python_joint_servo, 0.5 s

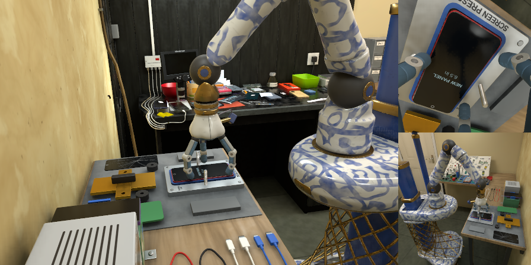R joints -6 24 -23 120 17 40 -104, 440 -86 43, 1 3 -100, 25 97 3, 96, tips 0 -56 146, 49 28 147, -48 28 147. Torso joints 490. Base. Camera 748 570 418, -37 -86 -36, -91 41 -3
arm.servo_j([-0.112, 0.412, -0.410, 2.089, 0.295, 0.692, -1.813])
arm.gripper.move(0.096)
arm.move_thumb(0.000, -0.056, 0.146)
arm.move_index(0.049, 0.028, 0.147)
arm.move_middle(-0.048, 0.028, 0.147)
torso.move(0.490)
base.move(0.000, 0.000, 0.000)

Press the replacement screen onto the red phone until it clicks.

arm.servo_j([-0.123, 0.415, -0.421, 2.087, 0.275, 0.693, -1.797])
arm.gripper.move(0.069)
arm.move_thumb(0.000, -0.041, 0.146)
arm.move_index(0.035, 0.020, 0.147)
arm.move_middle(-0.035, 0.020, 0.147)
